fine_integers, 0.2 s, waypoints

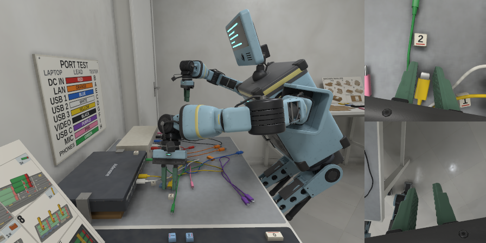R 511 -260 207, 3 2 -100, 35 -94 0, 23. L 578 432 16, 4 35 -94, 99 -14 -1, 23. Base. Camera 513 1049 398, 2 -97 -25, -100 -2 -3
51139,-26036,20701,-30816,-5571,-518,2297,57807,43163,1575,-21772,-18840,-3861,2296,0,0,0

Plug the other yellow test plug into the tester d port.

51121,-26053,20730,-30843,-5515,-631,2297,57572,41180,1487,-21790,-18838,-3881,2297,11,-44,0
